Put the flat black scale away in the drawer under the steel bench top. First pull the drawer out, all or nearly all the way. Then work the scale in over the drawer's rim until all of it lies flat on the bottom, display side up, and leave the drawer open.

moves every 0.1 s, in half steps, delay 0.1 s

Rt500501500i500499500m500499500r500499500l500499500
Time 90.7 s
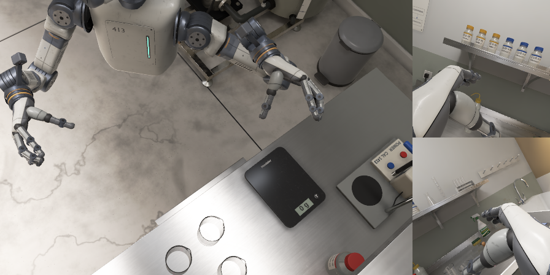C566 R432717343588514455464459416096t515488623i521606624m504606625r487607622l472604602e394778423 L565689351497535406412543519096t515512623i521394624m504394625r487393622l472396602e578741413

R507514498507502496500t500512501i500488501m500488500r500488500l500491505
R519538493522502489500t500511501i500487501l500492504
R527554491530502483500t500514501i500487501m500488500r500489500
R527558491531504484500t500513500i500488500m500488500r500488500l501489503
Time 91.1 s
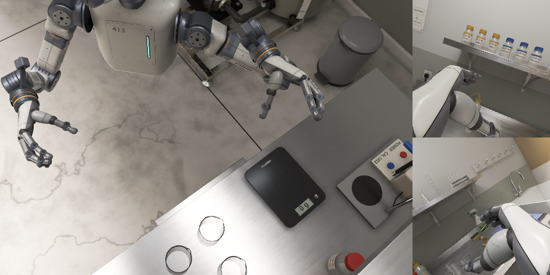C566 R435723342589513456461470413081t515499624i521593625m504595625r487596622l472596607e396780424 L565689351498535406412543519096t515512623i521394624m504394625r487393622l472396602e578741413

R527556491531504484500t500512500i500489500m500488500r500488500l500488502
R527556491531504484500t500501500i500501500m500499500r500494500l500496501
R527556491533504484500t500512500i500496500m500497500r500495500l500496499
R528556489533504484500t500504500m500495500l500499499
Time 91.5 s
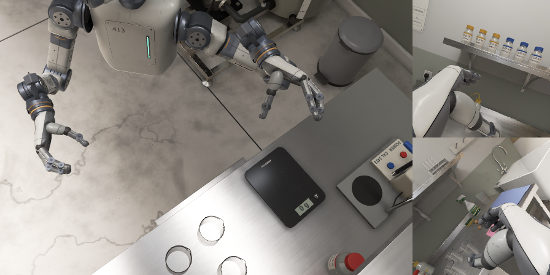C566 R441735340589512456456497410062t515509625i521586626m504586625r488584622l473585610e404784426 L565689351498535406412543519096t515512623i521394624m504394625r487393622l472396602e578741413

R528556489531504486500t501513499i500492499m500494499r500497500e512506510
R527556491531504486500t500498500i500498500m500497500e497502510
R525558490531504484500m500499500e494500507
R525556490531504484500e499500504
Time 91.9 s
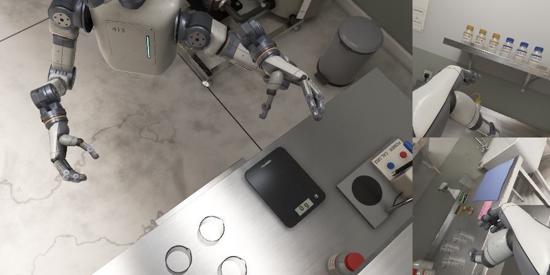C566 R447748338589512457455524414048t515517624i521579625m504581625r488581622l473583609e408785428 L565689351498535406412543519096t515512623i521394624m504394625r487393622l472396602e578741413

R527556491531504484500e496498499
R527556491531502484500e505502497
R527556491531502484500e505500495
R529556491531504484500e502498492
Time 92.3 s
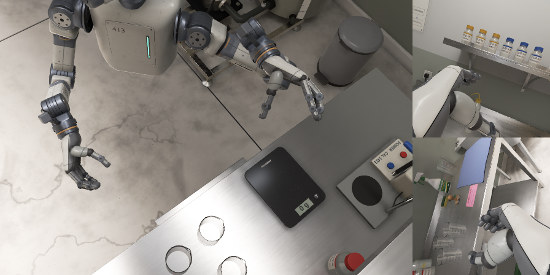C566 R454762335590510457459553426052t515513625i521580626m504580625r488581622l473583609e408785428 L565689351498535406412543519096t515512623i521394624m504394625r487393622l472396602e578741413

R525556490531504486500e496498491
R525556490531504486500e497496487
R525556490531504484500e506498487
R527556491531504484500e502496486
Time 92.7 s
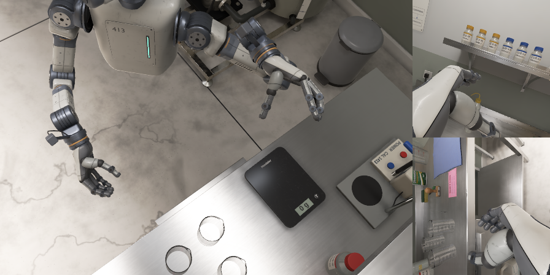C566 R459773333590509457464571439052t515513625i521580626m504580625r488581622l473583609e408785427 L565689351498535406412543519096t515512623i521394624m504394625r487393622l472396602e578741413

R527556491533504484500e500496484
R525554490531504484500e497494481
R527556491531504484500e501494480
R527556491531504486500e508494479
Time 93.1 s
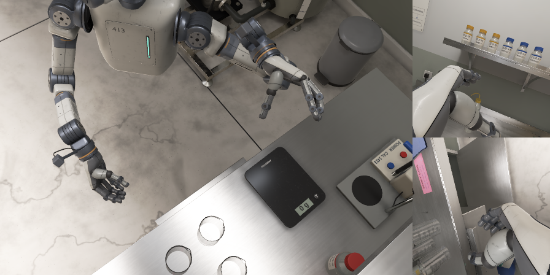C566 R465785331590508456473587460052t515513625i521580626m504580625r488581622l473583609e408784423 L565689351498535406412543519096t515512623i521394624m504394625r487393622l472396602e578741413

R527556491531502484500e503492476
R527554491531502484500e493488471
R525556490531504484500e498488470
R525556490531504486500e504488470
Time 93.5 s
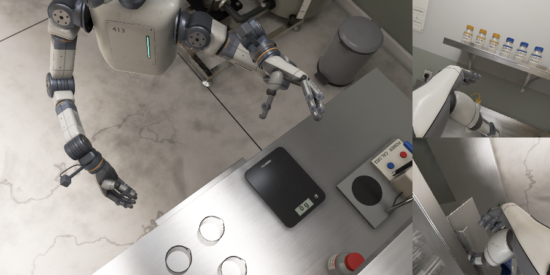C566 R472797329590507456484597483052t515513625i521580626m504580625r488581622l473583609e409782418 L565689351498535406412543519096t515512623i521394624m504394625r487393622l472396602e578741413

R524552490526504489500e502486469
R518544488514502494500e499486473
R509530490e500492484
Re500496494
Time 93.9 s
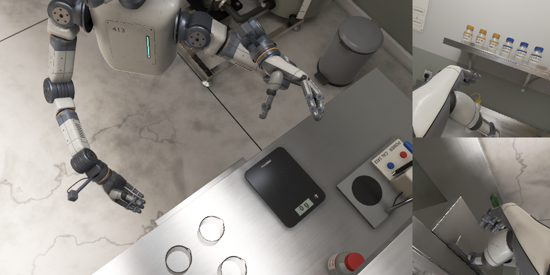C566 R476809326589507456492600498052t515513625i521580626m504580625r488581622l473583609e409779411 L565689351498535406412543519096t515512623i521394624m504394625r487393622l472396602e578741413

R500502500
hold
R500500500
R514500495
R535500487
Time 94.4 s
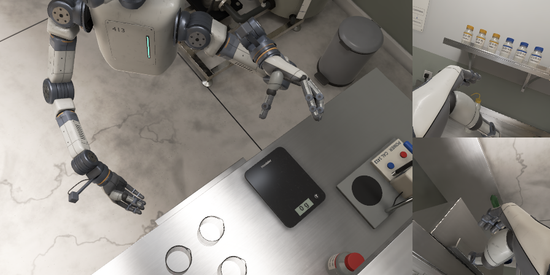C566 R476809326589507456491600498052t515513625i521580626m504580625r488581622l473583609e409779411 L565689351498535406412543519096t515512623i521394624m504394625r487393622l472396602e578742413

R547500482
R549500480
R549500480
R551502481502502501500
